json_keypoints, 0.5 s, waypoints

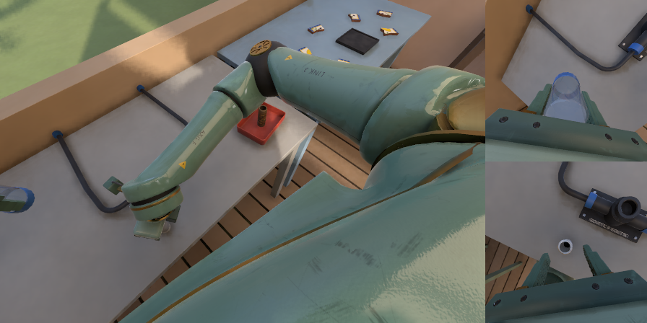R 342 51 867, 23 23 -95, 73 -69 1, 64. L 525 276 966, 33 3 -94, -80 -53 -30, 54. Base. Camera 114 -39 1374, 40 -29 -87, -59 -81 0
{"right": {"points": [314.9, 23.0, 980.6, 311.7, 79.8, 866.8, 372.6, 21.9, 867.3]}, "left": {"points": [485.2, 272.9, 1078.8, 495.3, 256.8, 954.6, 554.6, 296.1, 976.7]}, "base": [0.0, 0.0, 0.000]}

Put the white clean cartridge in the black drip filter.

{"right": {"points": [330.3, 38.4, 923.3, 329.7, 92.9, 809.7, 385.6, 39.8, 810.1]}, "left": {"points": [485.3, 272.9, 1079.0, 499.2, 259.3, 956.3, 550.7, 293.5, 975.4]}}
